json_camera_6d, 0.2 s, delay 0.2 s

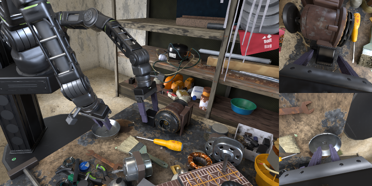R -143 133 733, 18 60 78, -91 -21 37, 28. L 51 98 805, 20 93 31, -57 36 -74, 88. Camera 496, 2 -89 -45
{"right": {"position": [-0.143, 0.133, 0.733], "rotation": [-0.381, 0.776, -0.502, -0.907, -0.207, 0.367], "gripper": 0.028}, "left": {"position": [0.051, 0.098, 0.805], "rotation": [0.800, 0.029, -0.599, -0.566, 0.364, -0.739], "gripper": 0.088}}

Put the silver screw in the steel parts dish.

{"right": {"position": [-0.142, 0.077, 0.704], "rotation": [-0.380, 0.777, -0.502, -0.908, -0.208, 0.365], "gripper": 0.028}, "left": {"position": [0.038, 0.037, 0.785], "rotation": [0.800, 0.030, -0.599, -0.567, 0.364, -0.739], "gripper": 0.088}}
